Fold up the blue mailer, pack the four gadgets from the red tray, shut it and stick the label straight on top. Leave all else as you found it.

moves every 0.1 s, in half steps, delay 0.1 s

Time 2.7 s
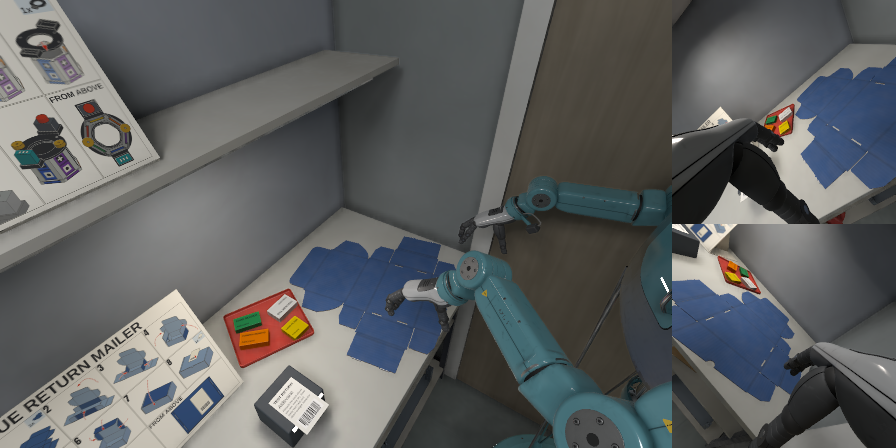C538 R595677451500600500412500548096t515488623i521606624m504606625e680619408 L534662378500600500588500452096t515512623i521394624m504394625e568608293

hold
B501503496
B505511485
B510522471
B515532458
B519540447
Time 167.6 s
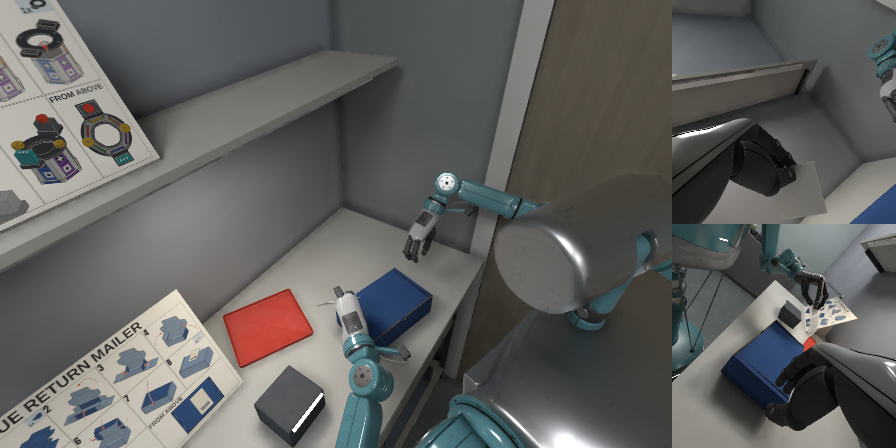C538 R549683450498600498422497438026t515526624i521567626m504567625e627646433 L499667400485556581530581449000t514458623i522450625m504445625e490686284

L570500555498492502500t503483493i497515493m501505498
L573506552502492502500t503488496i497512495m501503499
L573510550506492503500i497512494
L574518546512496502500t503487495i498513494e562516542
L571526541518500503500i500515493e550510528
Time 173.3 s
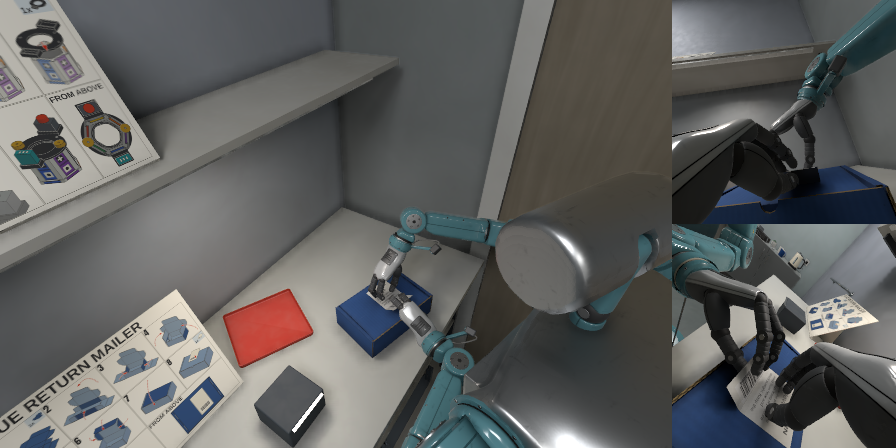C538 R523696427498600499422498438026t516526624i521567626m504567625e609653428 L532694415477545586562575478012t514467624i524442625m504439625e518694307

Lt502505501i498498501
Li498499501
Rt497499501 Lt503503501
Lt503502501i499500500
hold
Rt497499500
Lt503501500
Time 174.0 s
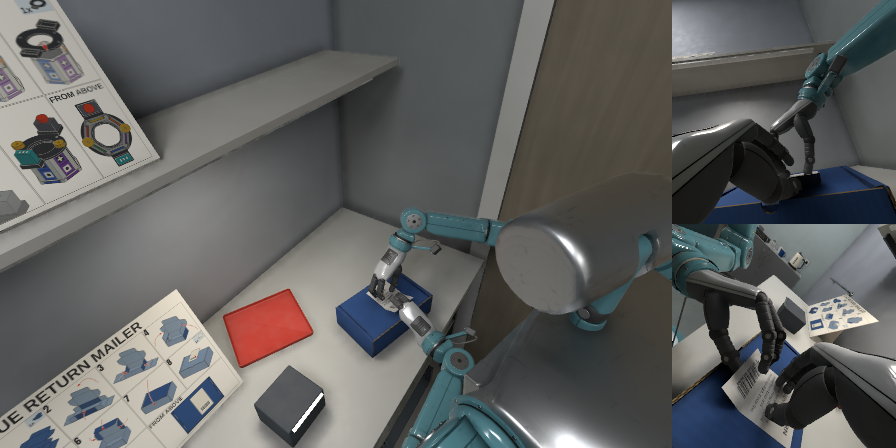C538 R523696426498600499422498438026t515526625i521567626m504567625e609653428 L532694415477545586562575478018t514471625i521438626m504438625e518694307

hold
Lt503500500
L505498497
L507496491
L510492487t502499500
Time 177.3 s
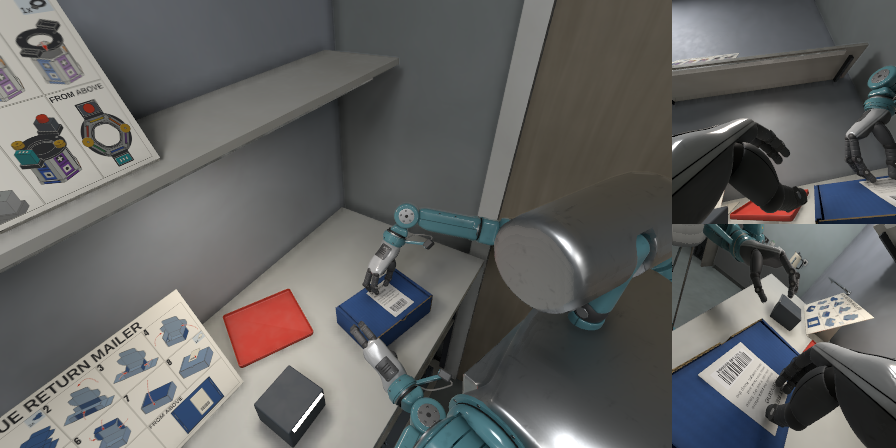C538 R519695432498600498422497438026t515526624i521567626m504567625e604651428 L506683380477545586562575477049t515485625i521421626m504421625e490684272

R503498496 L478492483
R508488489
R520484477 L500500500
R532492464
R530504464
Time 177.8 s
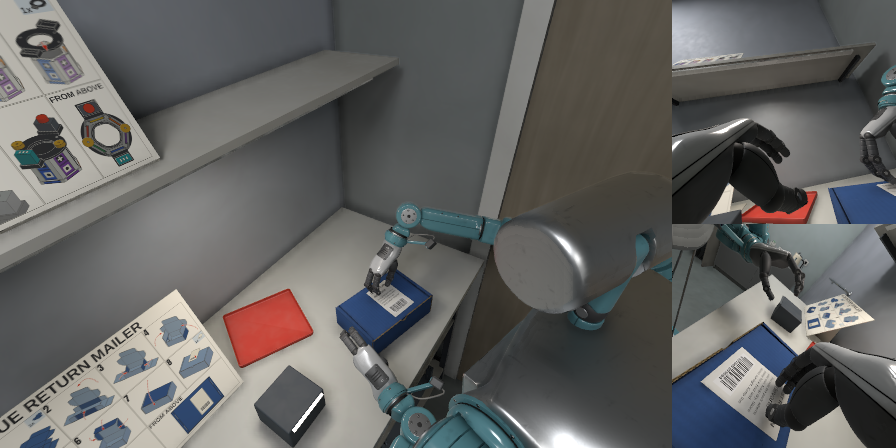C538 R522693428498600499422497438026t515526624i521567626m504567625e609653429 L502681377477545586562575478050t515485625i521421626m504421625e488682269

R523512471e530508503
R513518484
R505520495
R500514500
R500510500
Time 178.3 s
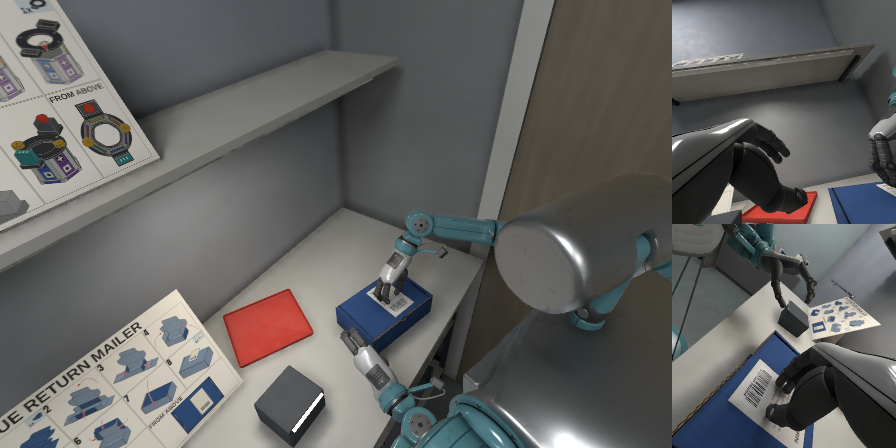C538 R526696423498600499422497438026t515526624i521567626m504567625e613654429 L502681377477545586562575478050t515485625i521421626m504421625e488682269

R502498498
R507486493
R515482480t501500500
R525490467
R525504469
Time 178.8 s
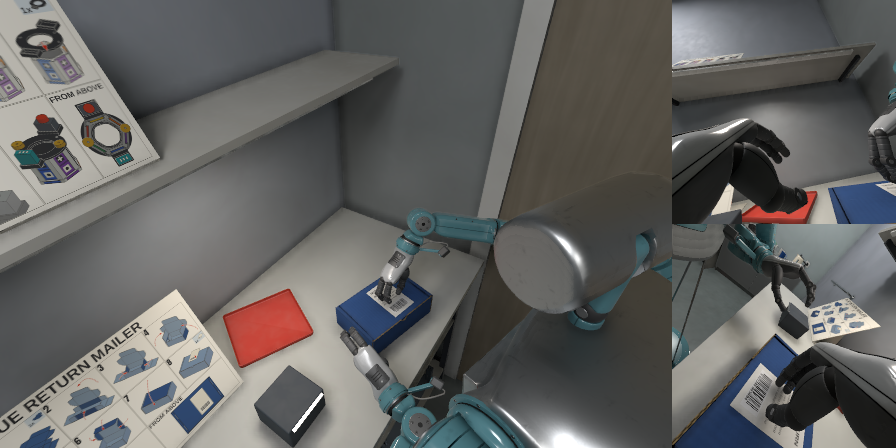C538 R528693420498600498422497438026t515526624i521567626m504567625e617654429 L502681377477545586562575478050t515485625i521421626m504421625e488682269

R517514478
R508520489
R503520496
R500514500
R500508500
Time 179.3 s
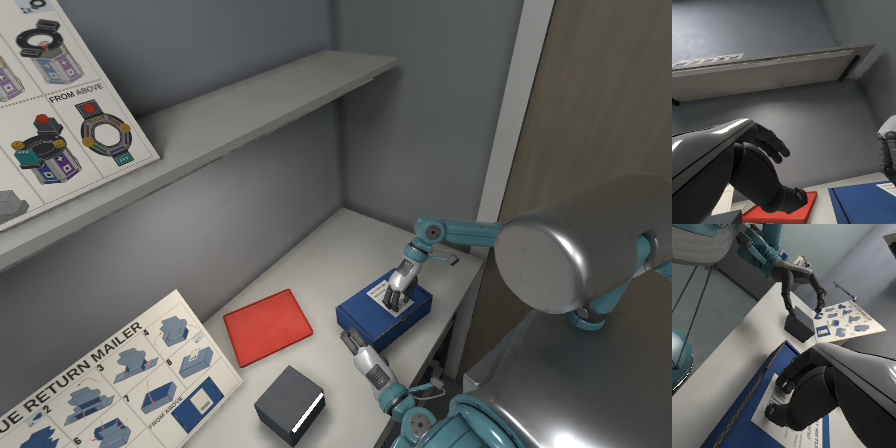C538 R532696416497600499422497438026t515526624i521567626m504567625e620656429 L502681377477545586562575478050t515485625i521421626m504421625e488682269

R502492500
R507472505
R527456522
R553456540
R573460554
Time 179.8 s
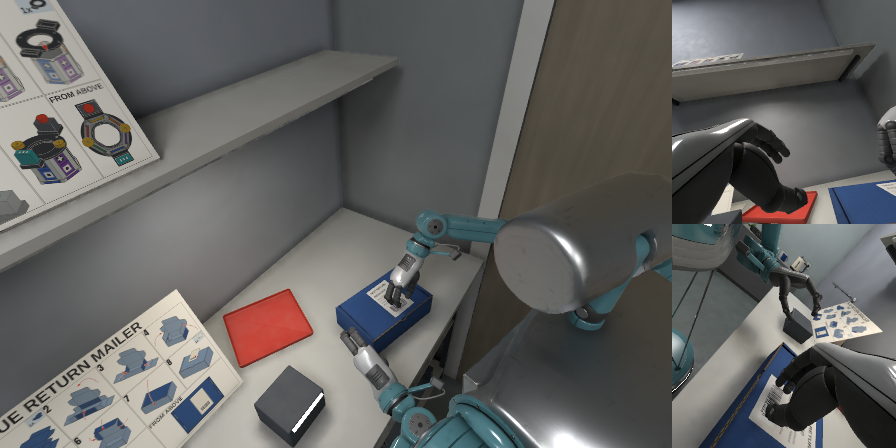C538 R536690419498600498422497438026t515526624i521567626m504567625e625653430 L502681377477545586562575478050t515485625i521421626m504421625e488682269

R580466559e569468509
R582468561
R582468561
R582470559
R580470559
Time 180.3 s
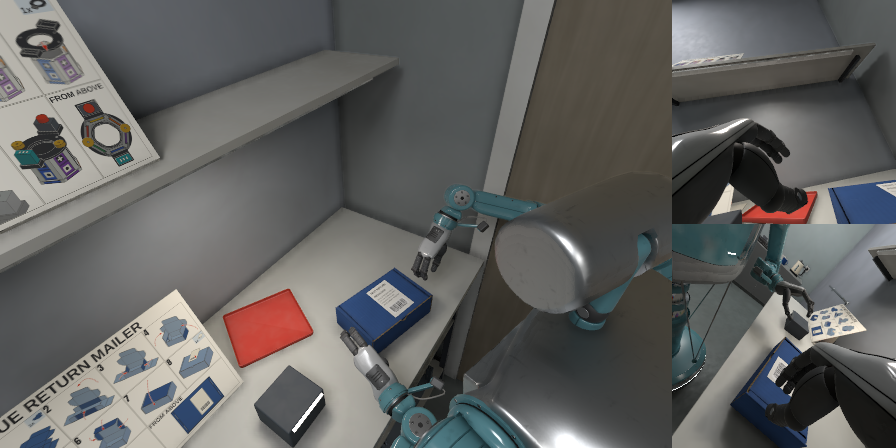C538 R555682433497600498422497438026t515526624i521567626m504567625e639646431 L502681377477545586562575478050t515485625i521421626m504421625e488682269

R567474549
R549480536
R526490518
hold
hold
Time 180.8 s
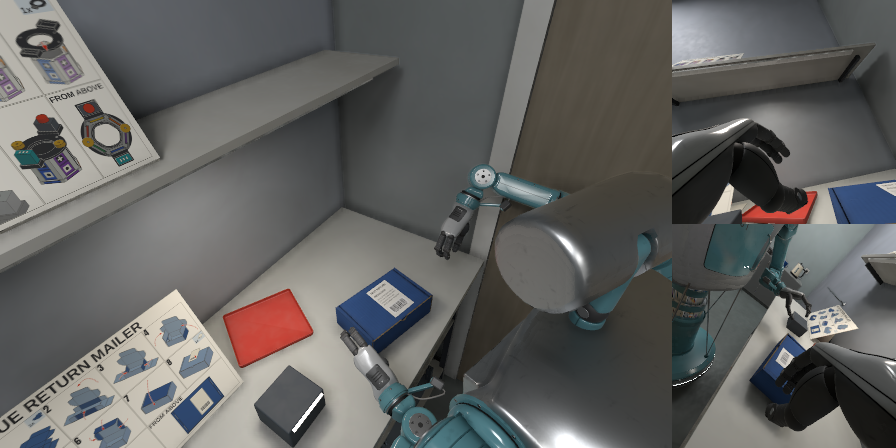C538 R570676444497600498422497438026t515526624i521567626m504567625e649642430 L502681377477545586562575478050t515485625i521421626m504421625e488682269

hold
hold
hold
hold
L500500498
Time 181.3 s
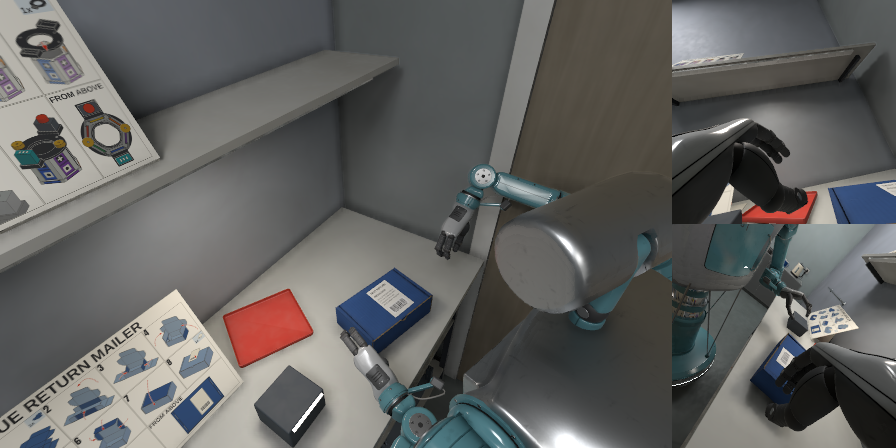C538 R570676444498600498422497438026t515526624i521567626m504567625e649642430 L502681377477545586562575478050t515485625i521421626m504421625e488682269

hold
hold
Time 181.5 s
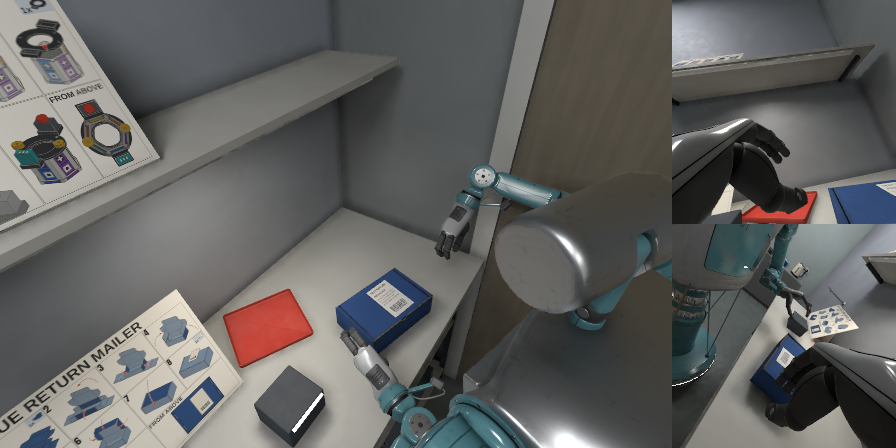C538 R570676444498600498422497438026t515526624i521567626m504567625e649642430 L502681377477545586562575478050t515485625i521421626m504421625e488682269

hold
hold
hold
hold
hold
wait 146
done
